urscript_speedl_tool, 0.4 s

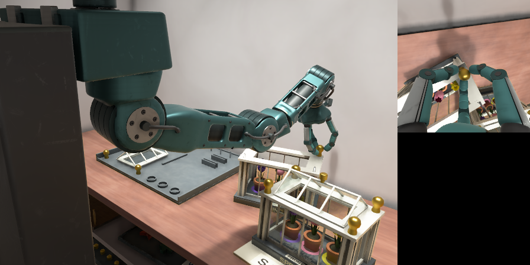R 391 388 962, 29 96 -3, 16 -8 -98, 26, tips 0 -21 152, 18 11 152, -18 11 153. Base. Camera 573, 1 34 94, 100 -2 0

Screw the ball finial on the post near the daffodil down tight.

speedl(in_tool([0.000, 0.002, -0.001, 0.37, 0.09, -1.25]), a=5)
rq_move(209)
set_thumb([0.000, 0.000, 0.000])
set_index([0.003, 0.000, -0.001])
set_middle([0.000, 0.000, 0.000])
set_base([0.000, 0.000, 0.000])
